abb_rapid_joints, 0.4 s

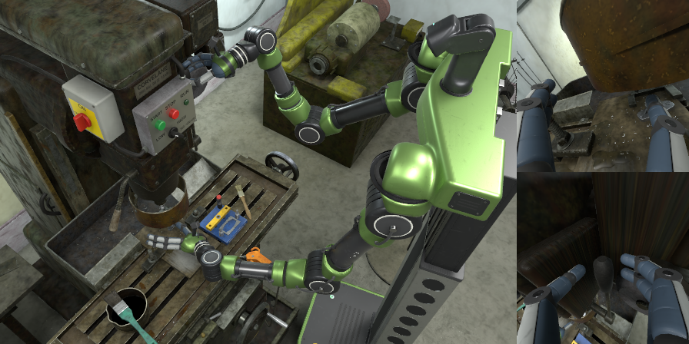R joints -6 46 109 53 -90 82, 731 -35 540, 88 32 -34, 34 -94 0, 50, tips 0 -34 146, 12 33 147, -12 33 147. L joints 10 12 69 75 -48 -20, 741 230 78, 100 -3 2, -2 -88 -48, 126, tips 0 73 146, 12 -74 147, -12 -74 147. Torso joints 767. Base. Camera 147 871 1355, 24 -60 -77, -93 -37 1
T_ROB_R: MoveAbsJ [-5.8,45.7,108.8,52.9,-89.9,82.4], vmax, fine, tool0;
T_ROB_R: g_MoveTo 50.3;
T_ROB_R: Set_thumb [0.0,-34.1,145.6];
T_ROB_R: Set_index [11.5,33.3,147.0];
T_ROB_R: Set_middle [-11.5,33.3,147.0];
T_ROB_L: MoveAbsJ [10.2,11.6,69.3,75.1,-47.6,-20.3], vmax, fine, tool0;
T_ROB_L: g_MoveTo 126.1;
T_ROB_L: Set_thumb [0.0,72.9,146.5];
T_ROB_L: Set_index [11.5,-74.1,146.5];
T_ROB_L: Set_middle [-11.5,-74.1,146.5];
Set_torso [767.4];
Set_base [0.0,0.0,0.0];

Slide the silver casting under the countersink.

T_ROB_R: MoveAbsJ [-6.1,46.1,106.4,52.6,-88.6,80.9], vmax, fine, tool0;
T_ROB_R: g_MoveTo 50.7;
T_ROB_R: Set_thumb [0.0,-34.5,146.0];
T_ROB_R: Set_index [11.5,33.3,147.1];
T_ROB_R: Set_middle [-11.5,33.3,147.1];
T_ROB_L: MoveAbsJ [8.5,15.2,64.2,76.0,-45.7,-21.7], vmax, fine, tool0;
T_ROB_L: Set_thumb [0.0,79.4,143.1];
Set_base [-0.2,-0.1,0.0];
